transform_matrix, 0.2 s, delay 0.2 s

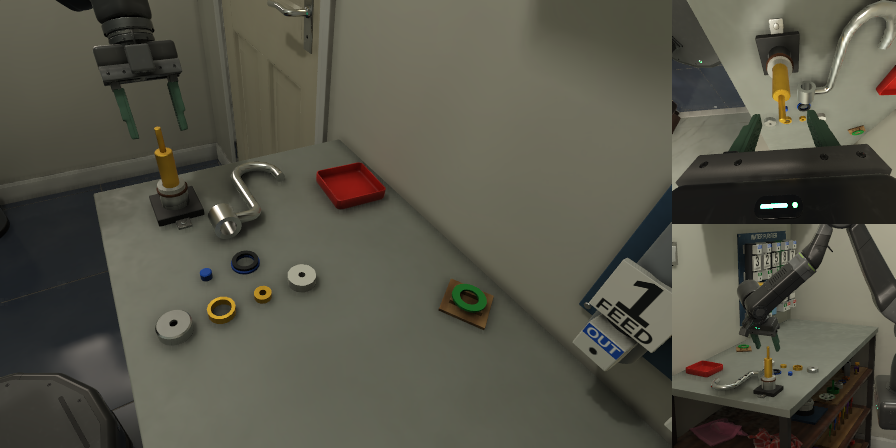R 537 -91 167, -14 -48 -87, 96 -29 0, 62. Base. Camera 300 -671 481, 58 48 -66, 68 -73 7
matrix: 0.249 0.958 -0.139 0.537 0.830 -0.285 -0.478 -0.091 -0.498 0.004 -0.867 0.167; gripper: 0.062
base: 0.000 0.000 0.000

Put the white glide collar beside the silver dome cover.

matrix: 0.249 0.958 -0.142 0.536 0.831 -0.287 -0.476 -0.090 -0.497 0.001 -0.868 0.083
